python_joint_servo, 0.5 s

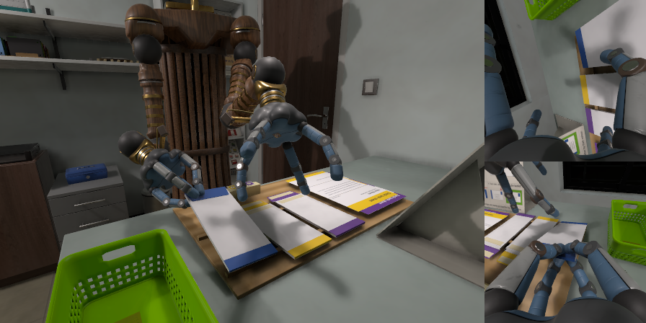R joints -9 4 20 106 47 -57 89, 778 -191 105, 81 48 -35, 12 -71 -69, 5, tips 0 -12 178, 11 -2 176, -2 13 177, -13 2 177. L joints -36 45 31 74 -15 -75 43, 936 -38 164, 60 -18 -78, -66 -66 -35, 175, tips 0 97 179, 146 0 158, 0 -97 179, -146 0 158. Torso joints 392. Base. Camera 1309 -275 330, -90 35 -26, 37 93 -2
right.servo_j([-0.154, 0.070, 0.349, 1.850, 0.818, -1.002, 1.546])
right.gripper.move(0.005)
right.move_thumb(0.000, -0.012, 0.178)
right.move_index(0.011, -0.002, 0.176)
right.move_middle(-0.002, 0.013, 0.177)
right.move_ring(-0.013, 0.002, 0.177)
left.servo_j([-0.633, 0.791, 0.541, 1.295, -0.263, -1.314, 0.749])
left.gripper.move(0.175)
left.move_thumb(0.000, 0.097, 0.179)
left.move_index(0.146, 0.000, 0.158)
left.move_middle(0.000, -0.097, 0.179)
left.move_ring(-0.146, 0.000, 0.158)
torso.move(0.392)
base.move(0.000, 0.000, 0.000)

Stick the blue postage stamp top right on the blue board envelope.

right.servo_j([-0.099, 0.006, 0.378, 1.965, 1.040, -0.925, 0.992])
right.gripper.move(0.000)
right.move_thumb(-0.003, 0.017, 0.156)
right.move_index(-0.024, 0.014, 0.147)
right.move_middle(0.008, -0.026, 0.144)
right.move_ring(0.027, -0.016, 0.142)
left.servo_j([-0.674, 0.664, 0.560, 1.571, -0.226, -1.476, 0.726])
left.gripper.move(0.143)
left.move_thumb(0.000, 0.084, 0.179)
left.move_index(0.145, 0.000, 0.158)
left.move_middle(0.000, -0.076, 0.179)
left.move_ring(-0.145, 0.000, 0.158)
